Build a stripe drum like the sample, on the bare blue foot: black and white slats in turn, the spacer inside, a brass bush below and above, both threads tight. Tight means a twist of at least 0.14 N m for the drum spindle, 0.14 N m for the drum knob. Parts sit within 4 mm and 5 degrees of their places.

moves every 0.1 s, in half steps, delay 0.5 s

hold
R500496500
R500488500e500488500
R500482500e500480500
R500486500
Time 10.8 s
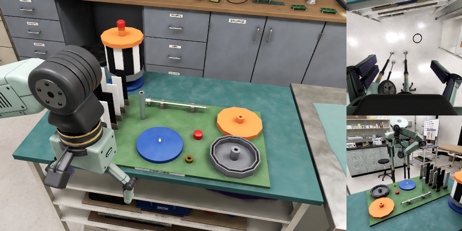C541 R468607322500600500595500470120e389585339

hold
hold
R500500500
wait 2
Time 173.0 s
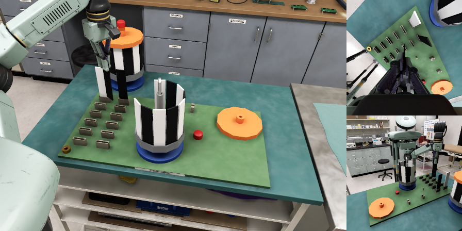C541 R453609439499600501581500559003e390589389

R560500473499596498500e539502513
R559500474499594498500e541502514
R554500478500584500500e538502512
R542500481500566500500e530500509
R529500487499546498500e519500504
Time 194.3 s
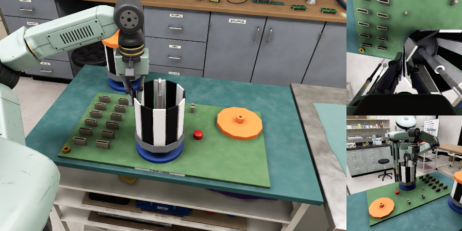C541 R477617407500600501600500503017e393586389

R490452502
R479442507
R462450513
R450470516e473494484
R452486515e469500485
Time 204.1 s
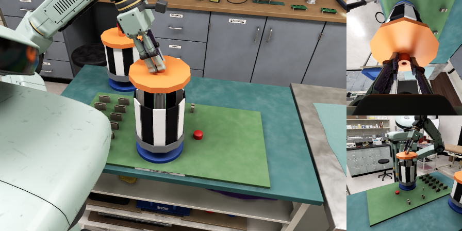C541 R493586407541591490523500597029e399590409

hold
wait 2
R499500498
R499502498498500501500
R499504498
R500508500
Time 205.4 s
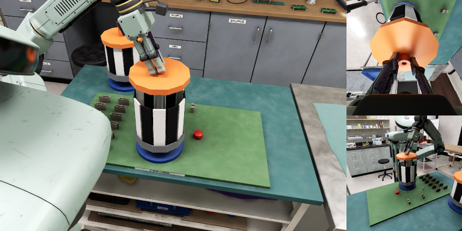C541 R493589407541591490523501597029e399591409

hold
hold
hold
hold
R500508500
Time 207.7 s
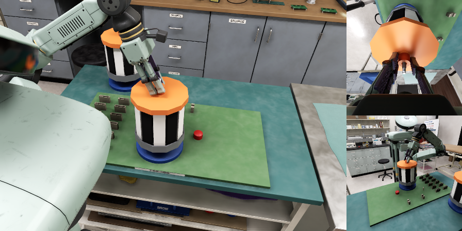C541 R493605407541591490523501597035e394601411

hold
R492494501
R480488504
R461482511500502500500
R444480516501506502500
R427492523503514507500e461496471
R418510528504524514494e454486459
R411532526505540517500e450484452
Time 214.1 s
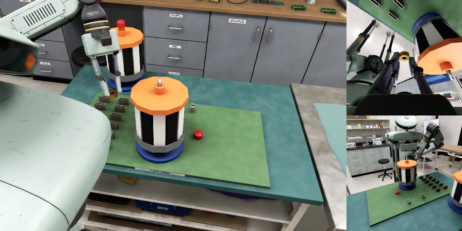C541 R466600402521590462588500548023e382586393

R554508513496498495500e542520536
R535508511e527522527
R516504506499498498500
hold
hold
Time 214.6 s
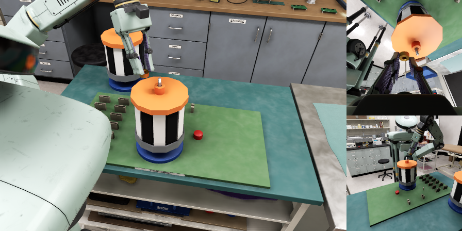C541 R488589405526588461582501557023e401585407

R498502501
R498504501
R498506501
R500510500
R500518500
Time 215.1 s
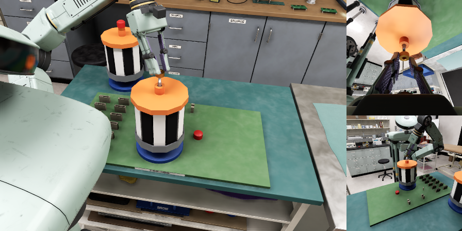C541 R494590407528587460582500558023e405587410

R500524500
R500526500
R500526500
R500520500
R500514500
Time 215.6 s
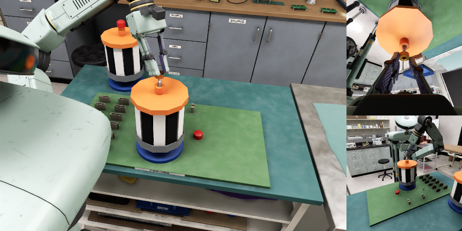C541 R494592407528587460582500558023e404589411

hold
hold
hold
R500500500500500500517
hold
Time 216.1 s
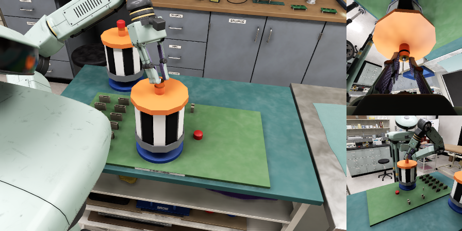C541 R494598407528587460582500558023e402592412

hold
hold
hold
hold
hold
hold
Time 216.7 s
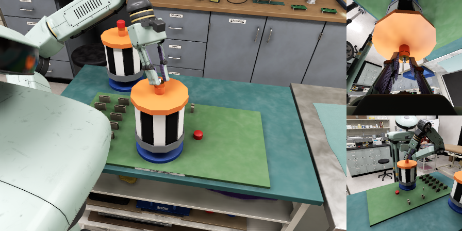C541 R494599407528587460582500558032e402592412

R494494507
R488488518
R487480534503494501500
R491478548504484505500
R512490556511462510500
R538506562516440517508e518462486
R563520564518420525500e545474504
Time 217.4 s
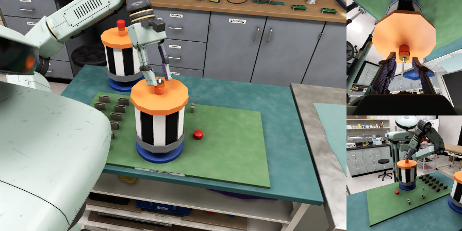C541 R494598408528587460582500558041e402592412

R578530562518408531500e576482519
R579540555513404534500e593486522
R574548544509402535500e605486519
R560560526501402537500e599494517
R549572507496402537500e592502514
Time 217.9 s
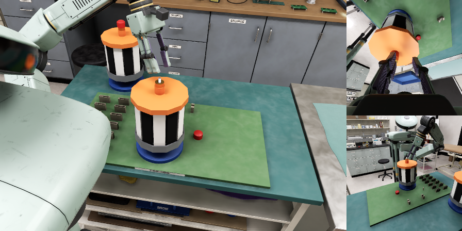C541 R497596422530592477558501581044e407585410

R537584486489402535500e577506510
R527592473483404531500
R525596467477404528500
R524596465473404523500
R526596464468404516500
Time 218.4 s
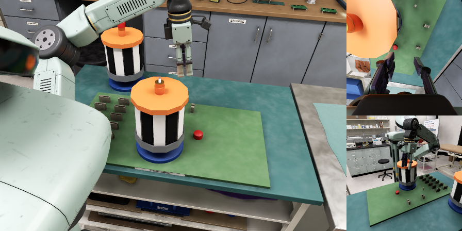C541 R515608433506600499475502597049e433583415

R526594464465406511500
R524582470468418506500
R518564477474432501500e459560525
R514544483481452497500e459554520
R509526490489470496500e470532511
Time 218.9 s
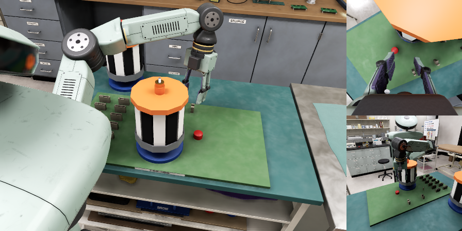C541 R522633425489596476409500542049e443590419

R504512494495486498500
hold
R500500500499500498500
hold
R500502500
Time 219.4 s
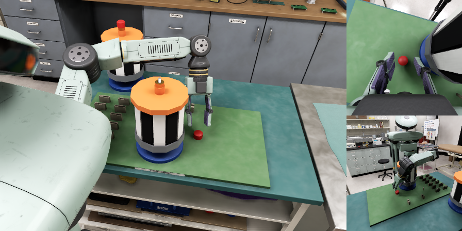C541 R528650419508587452402499482049e435602424

R500510500
R500520500
R500532500502500499500
R500538500
R500534500
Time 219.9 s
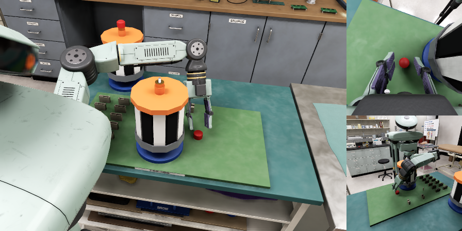C541 R528651418511586451402500478049e434603424

R500522500
R500510500
hold
hold
R500500500500500500460
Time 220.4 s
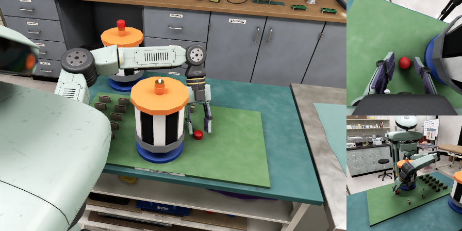C541 R528659418511587452402500478049e434606425

R500500500500500500460
R500500500500500500460
R500500500500500500460
R500500500500500500463
hold
hold
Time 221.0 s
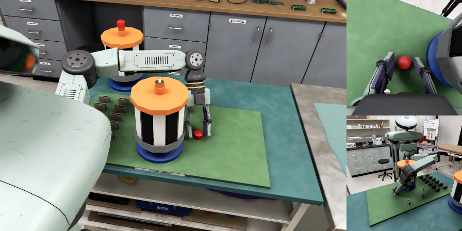C541 R528661418511587452402500478047e434606425

hold
hold
hold
R500488500499498498500
R499472503497494499500
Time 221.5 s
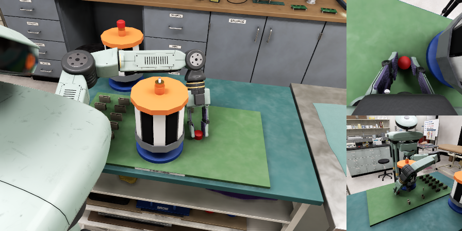C541 R528661418511587452402500478031e434606425

R496442511490482498500
R492416517485470496500
R489398525482458493500
R486390528478452490500
R487388530476450486500
R486388528478450486500e435490481
R480390520483452486500e432498480
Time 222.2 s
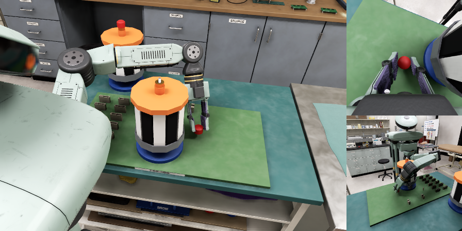C541 R527649420519584448406501466031e430603424

R473396508488458488500e431490474
R461402491492464492500e434486470
R453408477497472499500e441490469
R444414463502478504500e446484467
R439422455504482509500e453478464
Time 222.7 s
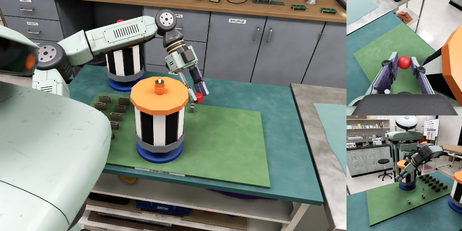C541 R523620427551570451430500429031e413598419

R435438448507484516500e461470462
R434454444510488522500e472472466
R441476450511494526500e484474474
R448494457512496527500e490470474
R465504470511498524500e497470477
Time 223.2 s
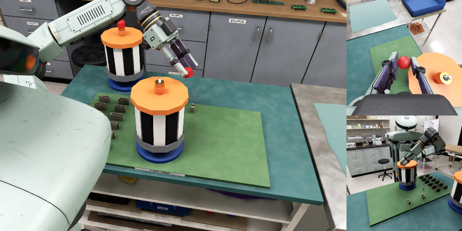C541 R510596420563570465451500413031e397593409

R478508479508500518500
R489506490
hold
R500500500
hold
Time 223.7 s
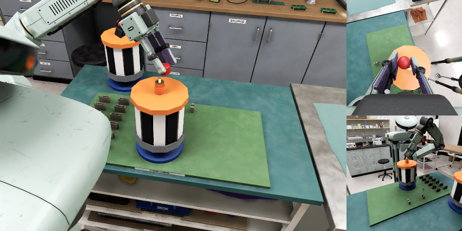C541 R495590408549584478458501409031e391586401

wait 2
R500502500
R500504500
R500506500
R500506500
R500510500
R499514498
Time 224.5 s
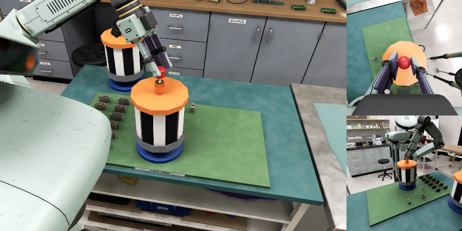C541 R494591407545587479458500409031e391584400

R500514500
R500510500
hold
hold
hold
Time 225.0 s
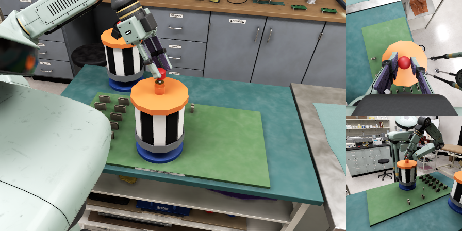C541 R494593407545587479458500409031e390585400

R500502500500502500515
hold
hold
hold
hold
hold
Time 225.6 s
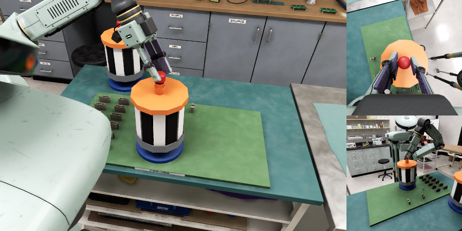C541 R494594407545587479458500409031e390586400

R500500500501498502500
R500506500505496511500
R502512499511494524500e531472501
R504516498518490545500e566454510
R504518500525486561500e596448519
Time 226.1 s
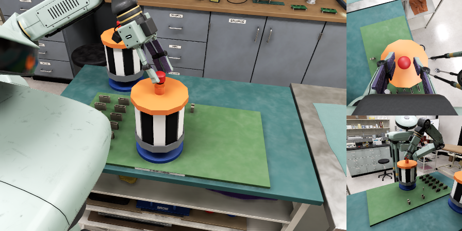C541 R494594407545587479457500410046e390586401

R504512498522488556500e597466527
R502506499516490541500e580490528
R498500501508494523500
hold
Re502502505
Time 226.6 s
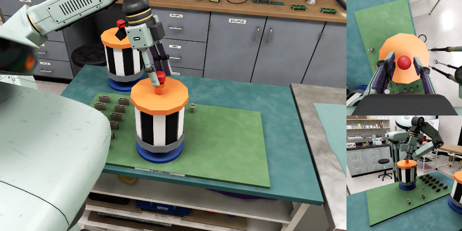C541 R495598407519598492464499407046e402577402

hold
hold
R502500499500500500460
R500500500500500500460
R500500500500500500460
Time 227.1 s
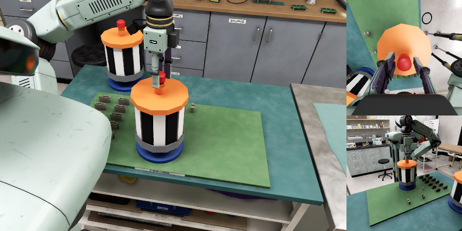C541 R494598407500600500469500405046e413576406

R500500500500500500460
hold
hold
R500500500500506500500
R500500500500534500500
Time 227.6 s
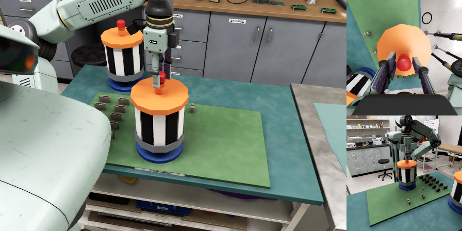C541 R495598407500600500468500405033e413576406

R500500500500568500500
R501500502500596500500e513524520
R501500502500612500500e504508505
R500500500500620500500e497500499
R500500500499618498500e497500499
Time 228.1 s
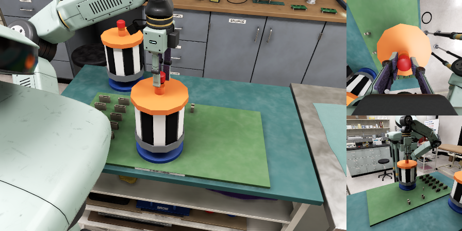C541 R495598407500600500459500409030e414577407

R500500500499618498500e498500501
R500500500500620500500e500500500
R500500500500622500500e500500500
R500500500499620498500e500502500
R500500500499622498500e498500501
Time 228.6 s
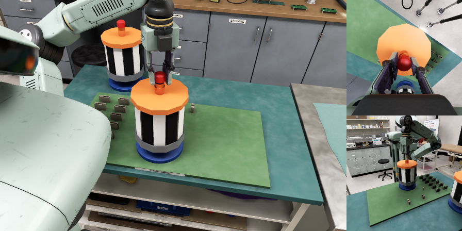C541 R495598407500600500401500485030e415580410

R500500500500622500500e500500500
R500500500500620500500e500500500
R500500500498624501500e500502500
R500500500498620501500e500500500
R500500500498622501500e500500500
